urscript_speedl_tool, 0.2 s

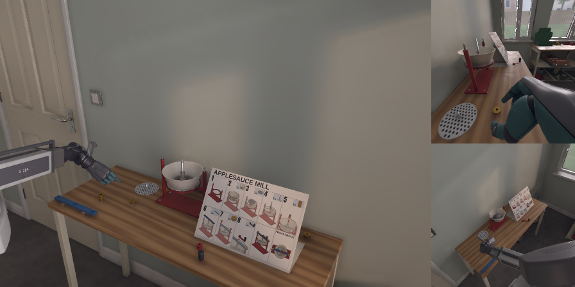R -471 867 1501, 45 78 43, 69 0 -72, 23, tips 15 19 122, 15 77 123, 6 36 87, -9 32 78, -19 32 70. Base. Camera 995, 0 41 91, 100 -1 0

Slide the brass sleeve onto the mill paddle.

speedl(in_tool([-0.188, -0.148, 0.027, 0.04, 0.00, -0.05]), a=5)
rq_move(193)
set_thumb([0.000, 0.000, 0.000])
set_index([0.000, 0.000, 0.000])
set_middle([0.000, 0.000, 0.000])
set_ring([0.000, 0.000, 0.000])
set_little([0.000, 0.000, 0.000])
set_base([0.000, 0.000, 0.00])
